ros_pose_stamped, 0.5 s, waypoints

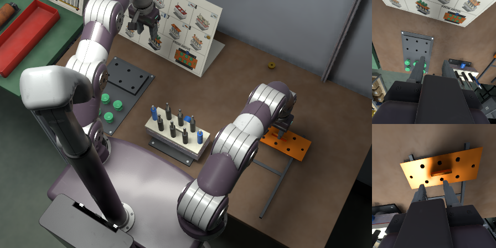R 535 -204 80, -1 1 -100, 1 -100 -1, 46. L 550 321 291, -1 0 -100, 1 -100 0, 46. Base. Camera -238 -363 1573, 38 26 -89, 52 -85 -3
right_pose: {position: {x: 0.5351, y: -0.2045, z: 0.0804}, orientation: {x: -1.000, y: -0.004, z: 0.007, w: 0.004}}
right_gripper: {position: 0.0456}
left_pose: {position: {x: 0.5504, y: 0.3205, z: 0.2907}, orientation: {x: 1.000, y: 0.003, z: -0.004, w: 0.002}}
left_gripper: {position: 0.0457}
base: {forward: 0.0000, left: 0.0000, turn_left: 0.000}

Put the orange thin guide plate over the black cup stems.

right_pose: {position: {x: 0.5515, y: -0.2251, z: 0.0650}, orientation: {x: -1.000, y: -0.005, z: 0.002, w: 0.001}}
left_pose: {position: {x: 0.5500, y: 0.3203, z: 0.2907}, orientation: {x: 1.000, y: 0.003, z: -0.002, w: 0.001}}
